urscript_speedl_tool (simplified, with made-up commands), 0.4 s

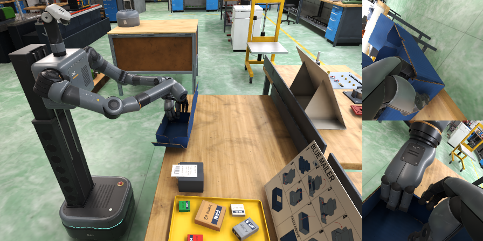R -34 746 1267, -4 100 0, 19 1 98, 55, tips 17 11 124, 27 82 124, 6 83 124, -16 83 121. L -82 802 1331, 32 95 4, 17 -9 98, 6, tips 18 -45 122, 25 -68 124, 6 -68 124, -14 -67 120. Base. Camera 843, -2 53 85, 100 4 0

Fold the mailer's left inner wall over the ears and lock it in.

right: speedl(in_tool([-0.002, 0.000, 0.046, 0.00, 0.00, 0.00]), a=5)
right: rq_move(107)
right: set_thumb([0.000, 0.000, 0.000])
right: set_index([0.000, 0.000, 0.000])
right: set_middle([0.000, 0.000, 0.000])
right: set_ring([0.000, 0.000, 0.000])
left: speedl(in_tool([0.000, 0.000, 0.000, 0.00, 0.00, 0.00]), a=5)
left: rq_move(233)
left: set_thumb([-0.002, 0.012, 0.003])
left: set_index([0.000, -0.006, 0.000])
left: set_middle([0.000, 0.000, 0.000])
left: set_ring([0.000, -0.007, 0.001])
set_base([0.000, 0.000, -0.002])
